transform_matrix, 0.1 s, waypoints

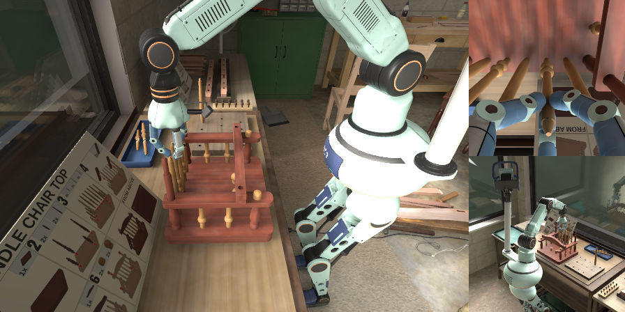R 570 158 230, 0 0 -100, 50 87 0, 8, tips 0 -10 146, 10 6 147, -12 7 146. Base. Camera 439 707 633, -3 -79 -61, -100 3 1
matrix: -0.865 0.501 0.002 0.570 0.501 0.865 -0.002 0.158 -0.003 -0.001 -1.000 0.230; gripper: 0.008; thumb: 0.000 -0.010 0.146; index: 0.010 0.006 0.147; middle: -0.012 0.007 0.146
base: 0.000 0.000 0.000

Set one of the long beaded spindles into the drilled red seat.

matrix: -0.866 0.501 0.001 0.570 0.501 0.866 0.000 0.158 -0.001 0.000 -1.000 0.219; gripper: 0.000; thumb: 0.000 -0.003 0.143; index: -0.003 0.001 0.140; middle: 0.000 0.002 0.140
